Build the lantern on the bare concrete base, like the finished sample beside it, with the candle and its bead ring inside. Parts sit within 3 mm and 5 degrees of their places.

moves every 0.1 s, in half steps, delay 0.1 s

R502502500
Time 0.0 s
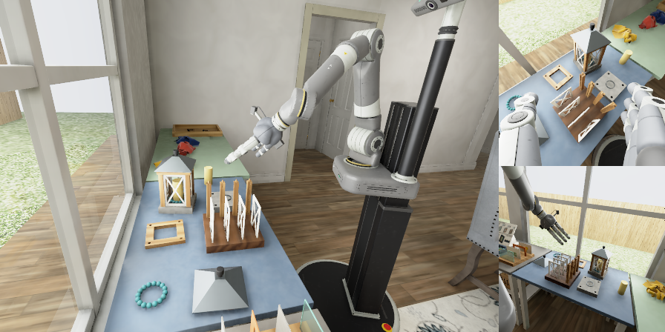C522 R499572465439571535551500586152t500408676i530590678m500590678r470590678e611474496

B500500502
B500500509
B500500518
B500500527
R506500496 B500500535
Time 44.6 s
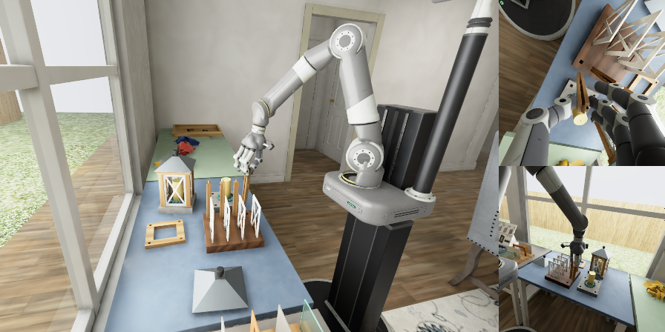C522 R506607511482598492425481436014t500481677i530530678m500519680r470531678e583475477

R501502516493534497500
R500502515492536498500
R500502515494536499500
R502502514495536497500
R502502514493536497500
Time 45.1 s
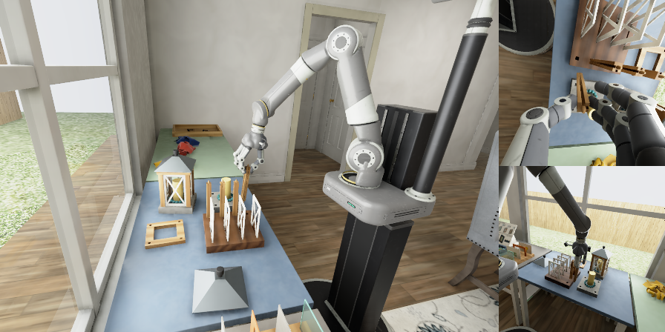C522 R505607516482598491408480467014t500481677i530530678m500519680r470531678e581475478

R501502516493536497500
R501502516493534497500
R500502515493534497500
R500502515491536496500
R501502516491536496500
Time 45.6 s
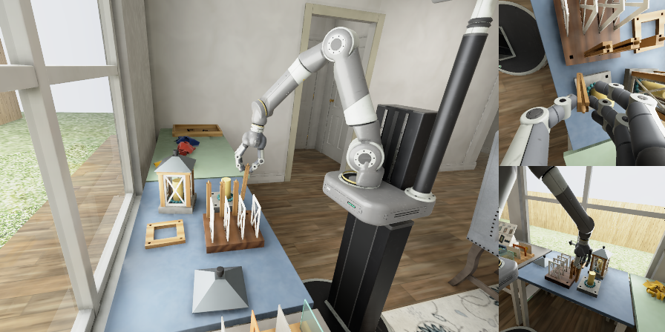C522 R505608520482598490402482501014t500481677i530530678m500519680r470531678e578477479

R501502516491534496500
R501502516492534494500
R501504516492534494500
R500502515494534495500
R501502516492536494500
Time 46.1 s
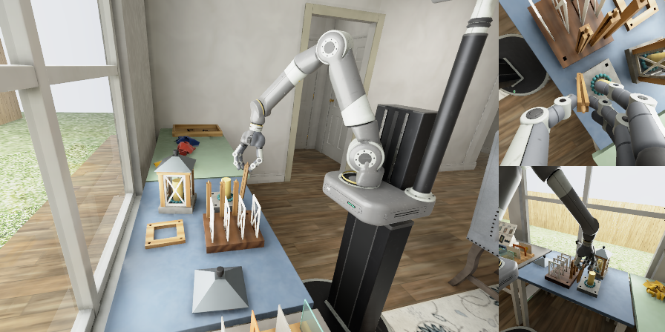C522 R504608524484598488407489536014t500481677i530530678m500519680r470531678e574479481

R501502516491536496500
R501504518491534496500
R499502517490534493500
R501502518490534493500
R501504516492530494500
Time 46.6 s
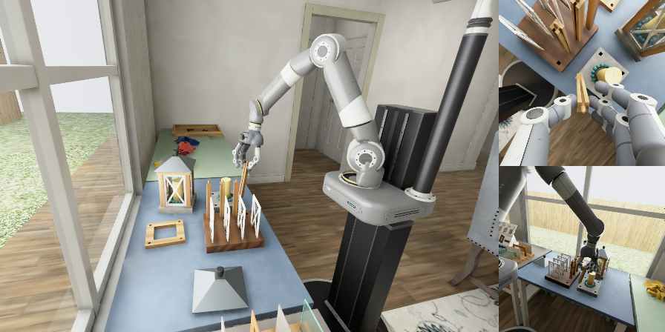C522 R504609529485598484424499565014t500481677i530530678m500519680r470531678e570481483

R501504516492528494500
R500504513492528494500
R500502515494526495500
R501502512494522495500
R501502512495520496500
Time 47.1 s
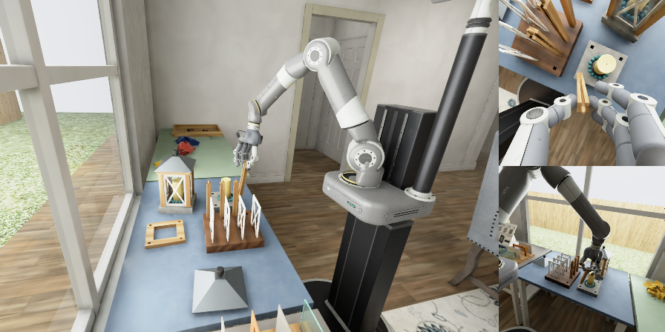C522 R503610534487597481445509583014t500481677i530530678m500519680r470531678e565484485

R500504509495520496500
R501504507495518496500
R501502507495516496500
R501502507495514496500
R502502505497512497500
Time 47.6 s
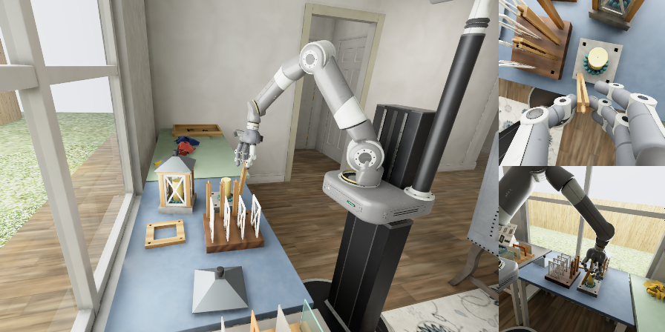C522 R503610537487597478460515590014t500481677i530530678m500519680r470531678e562486486

R502502505496512498500
R501502503496512498500
R500504504497510497500
R500506504499506497500
R503508508500504500500
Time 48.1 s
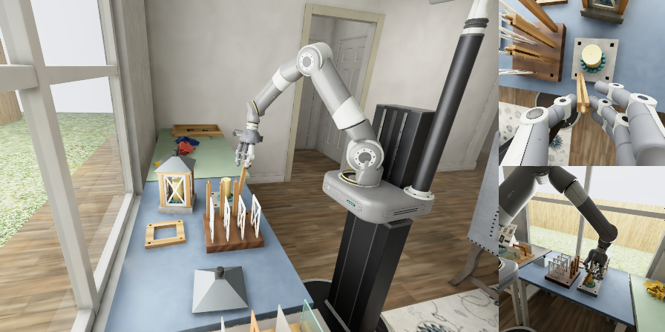C522 R502611539488596476470520593014t500481677i530530678m500519680r470531678e560488488

R503508508
R502508505
R501506503
hold
hold
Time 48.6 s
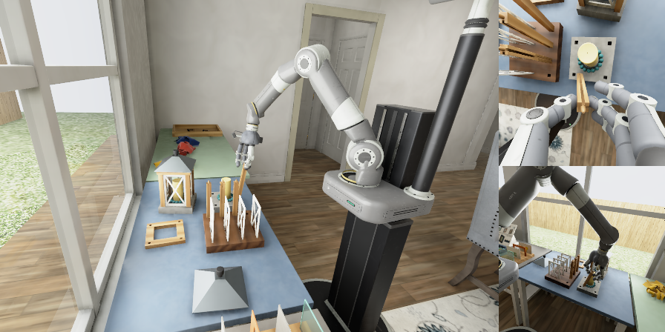C522 R502613541488596476472520594014t500481677i530530678m500519680r470531678e559489489

hold
hold
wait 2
R502500496
hold
R502500496
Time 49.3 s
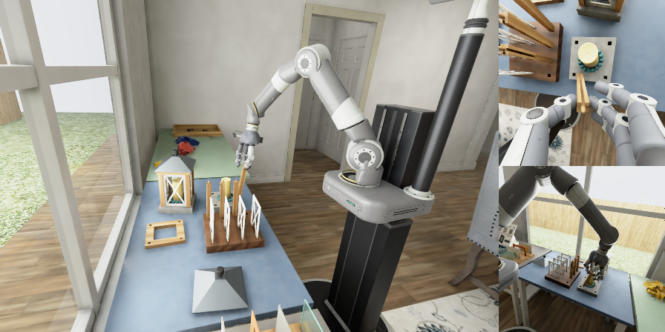C522 R502613541488596476471520594014t500481677i530530678m500519680r470531678e559489489

hold
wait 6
R509504471497502501500
R516508450497502503500
R513510462
R507510485
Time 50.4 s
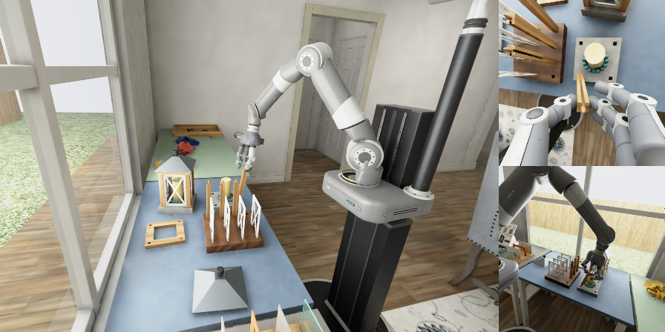C522 R504614536486596475472521594014t500481677i530530678m500519680r470531678e561487487

R501512498
R501510503
R505504504
R508506506
R508506510
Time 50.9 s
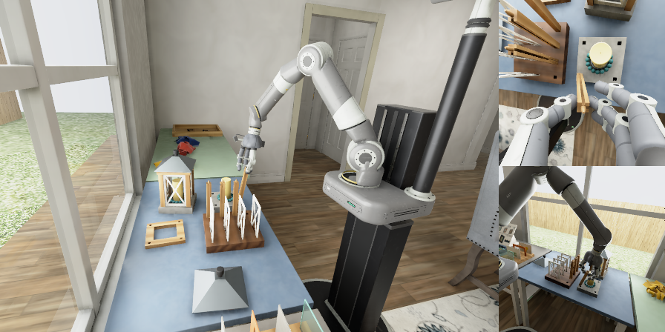C522 R504616534486596475472520594014t500481677i530530678m500519680r470531678e560488488

R510504511
R510504511
R510502507503500499500
R496496485514500493500
R482490459524500487500
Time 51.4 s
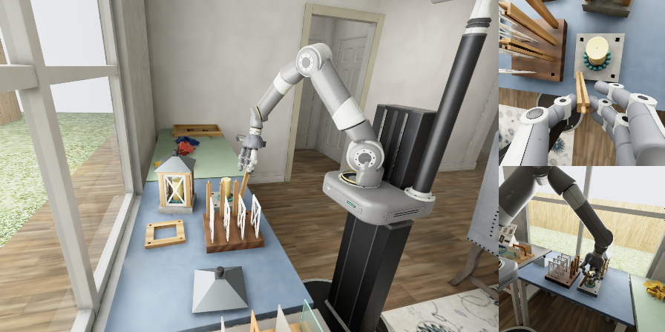C522 R506617537487596475472520594014t500481677i530530678m500519680r470531678e560489489

R472490441530500483500
R468492435533500482500
R471498438533500482500
R474504451527500484500
R482508472515500491500
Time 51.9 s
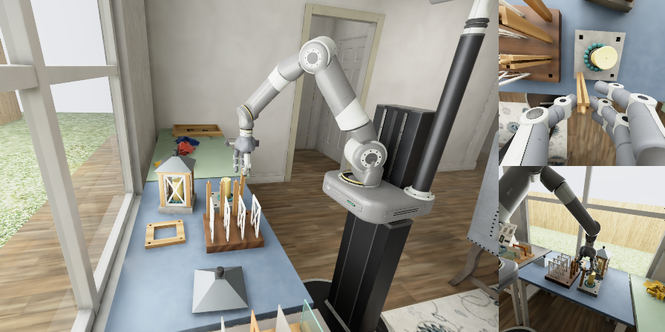C522 R500615524501600501474500597014t500481677i530530678m500519680r470531678e557486468

R493512497
R503512512
R505512504
R502510492
R501506489
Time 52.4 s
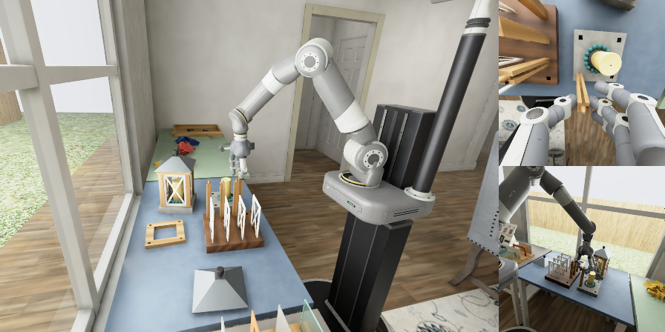C522 R497618522505600507474495596014t500481677i530530678m500519680r470531678e553488464

hold
hold
Rt500500499m500497498
R505504504500500500500t500500498m500496497
Rm500496498
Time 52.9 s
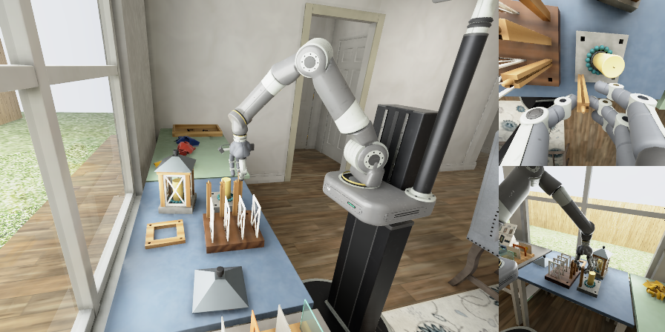C522 R496618520505600508474494596015t500481677i530530678m500519679r470531678e553488464

Rt500501500m500498500
R504496495t500501501i500501500m500501501r500501500
R503478495t500499501i500503500m500502501r500503500
R503460499t500498500i500504500m500503500r500504500
R503446499t500496500i500505500m500504500r500505500
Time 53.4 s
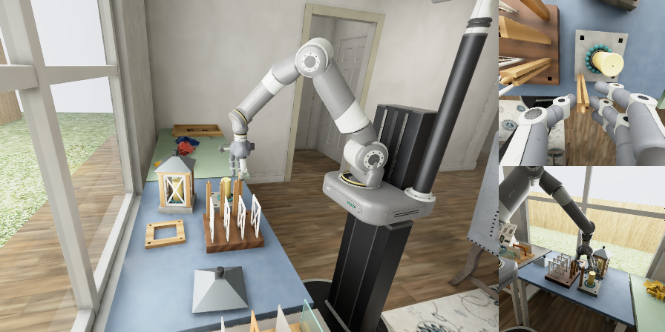C522 R497617521505600508474494596018t500479677i530531678m500521679r470532678e554488464

R502442492498500504500t500487499i500508500m500511499r500508500
R497448463497502505500t500489499i500504500m500509499r500504500
R493456433498502510500i500501500r500501500
R491468414497502512500i500496500r500496500
R488482411494504513500t500499500i500494500r500494500
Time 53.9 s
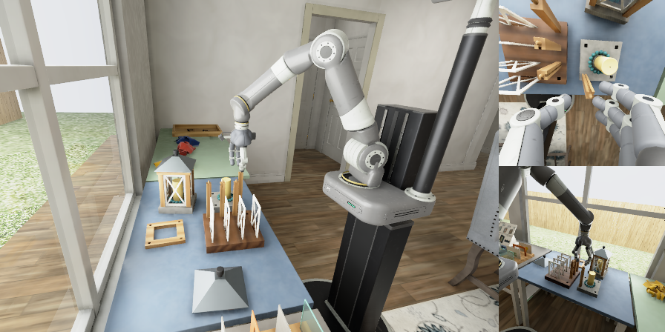C522 R495602513500600506475494597039t500468676i530538678m500531679r470538678e566480461

R489504420495504511500i500493500m500499500r500493500
R491524434496502509500m500499500
R497534459
R500534485
R502522496499500502500
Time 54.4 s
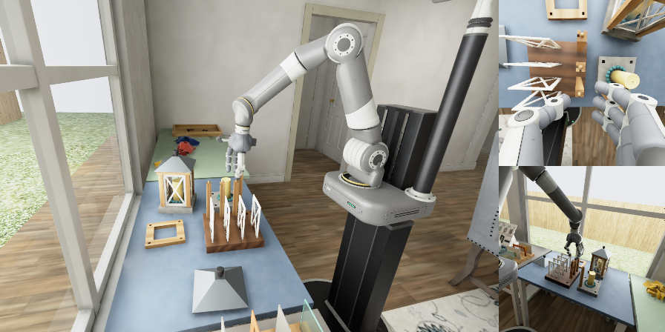C522 R492604494491600503478495597040t500467676i530531678m500530678r470531678e572477456

hold
hold
hold
hold
R502500501
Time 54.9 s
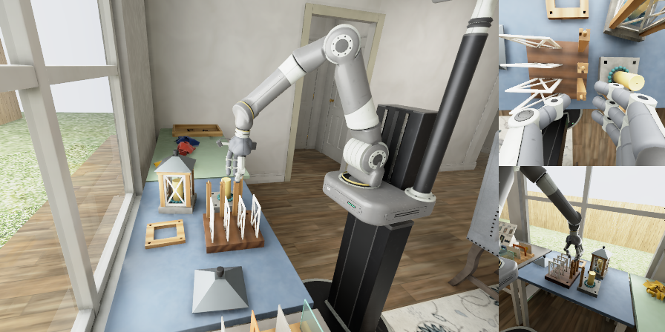C522 R492607493491600503478495597040t500467676i530530678m500530678r470531678e571478456

R503500503
hold
R502502501
hold
hold
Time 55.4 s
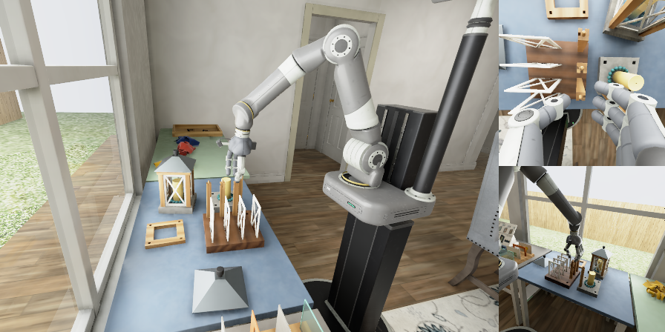C522 R492607494491600503478495597040t500467676i530530678m500530678r470531678e571478456

R503516499
R504530500
R504538500
R504538500
R503534499
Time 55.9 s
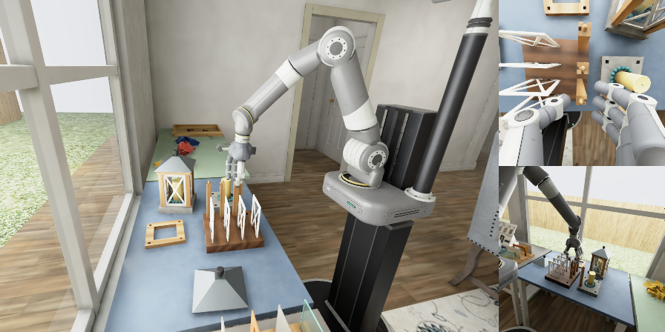C522 R493613494491600503478495597040t500467676i530530678m500530678r470531678e567480456

R503526499
R502514501
hold
hold
R503500499502500501500t500511500m500490500
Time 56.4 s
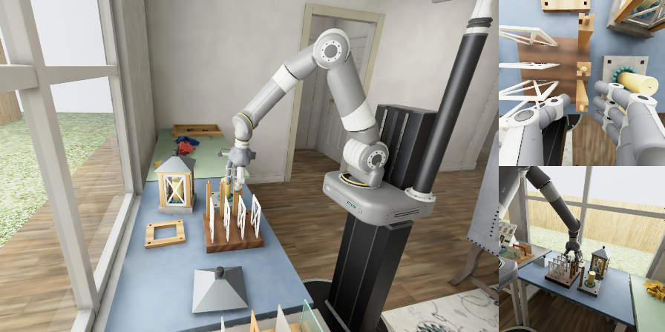C522 R493618494491600503478495597040t500467676i530530678m500530678r470531678e564482456

Rt500514500
Rm500490500
Rm500493499
hold
Rt500503499m500494499
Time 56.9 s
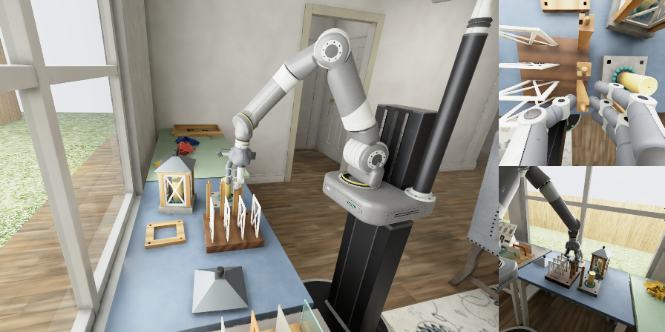C522 R493618494490599504478494597017t500479676i530530678m500520678r470531678e564481456

Rt500505499m500491499
Rt500507499m500489498
Rt500508498m500488497
Rt500509498m500487496
Rt500510497m500486494
hold
R502500501
R502488501
R502472501
R503462499501500503500
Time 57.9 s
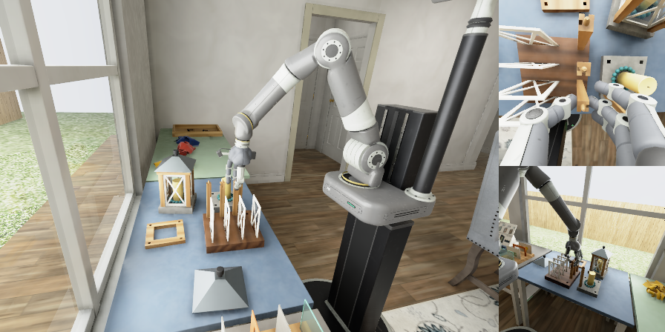C522 R492617494491599504478494597014t500481677i530530678m500518679r470531678e565481456

R502462501502500505500
R492468512508500512500
R481476527512500521500
R476492533515498525500
R473506538517498525500
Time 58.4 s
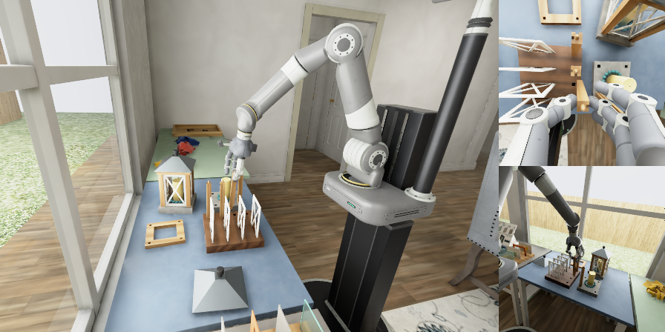C522 R490607497481598509479487597014t500481677i530530678m500518679r470531678e573477456

R474514537515498525500
R479514530514498522500
R484514526512500517500
R486516520508500512500
R490516517505500509500
